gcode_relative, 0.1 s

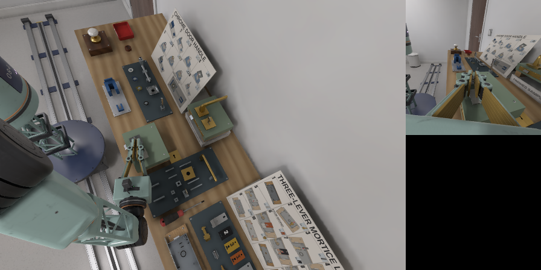R 455 -429 94, 34 91 -23, 93 -36 -1, 7. Base. Camera 471 -761 891, 30 29 -91, 87 -46 14

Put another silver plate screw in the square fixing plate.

G91 G1 X0.1 Y0.7 Z-0.9 A0.0 B0.0 C0.0 S0.0
